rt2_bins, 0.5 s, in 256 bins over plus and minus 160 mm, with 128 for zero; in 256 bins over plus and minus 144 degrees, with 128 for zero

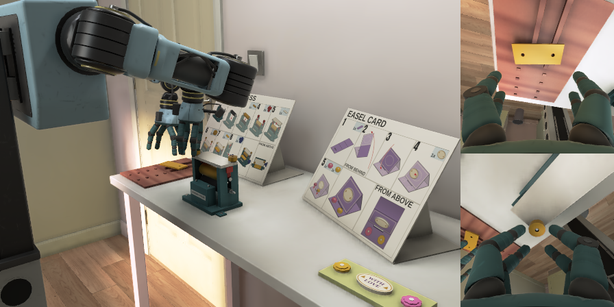R 408 75 147, -10 8 -99, -68 -74 0, 34, tips 19 -25 131, 19 25 131, -19 20 130, -19 -20 130. L 466 326 85, -18 -4 -98, 24 -97 0, 109, tips 19 62 131, 19 -63 131, -19 -63 131, -19 63 131. Base. Camera -228 -994 479, 57 78 -27, 80 -60 -3

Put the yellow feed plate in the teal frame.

0 128 127 143 128 128 128 162 128 123 128 128 133 128 128 133 128 128 122 128 128 128 116 128 128 128 7 128 128 128 128 128 128 128 128 128 128 128 128 128 128 128
